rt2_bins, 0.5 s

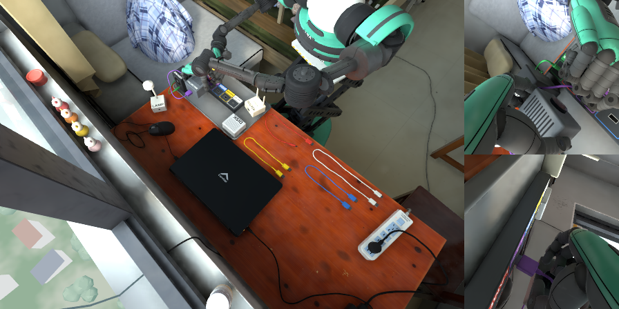R 492 -176 72, 92 21 -34, -21 98 5, 13, tips 17 27 107, 17 67 108, 6 43 74, -10 40 66, -22 40 59. L 540 -156 101, 11 3 -99, -5 100 2, 67, tips 30 -8 124, 19 -91 125, 3 -88 126, -14 -85 121, -28 -81 109. Base. Camera 734 517 878, -18 -37 -91, -87 50 -3

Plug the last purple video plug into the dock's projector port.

0 128 128 128 128 128 128 246 128 133 128 129 121 128 128 128 128 128 128 128 128 127 128 128 128 128 128 128 128 118 128 128 128 128 128 128 128 128 128 128 128 128 128 128 128 128 128 128
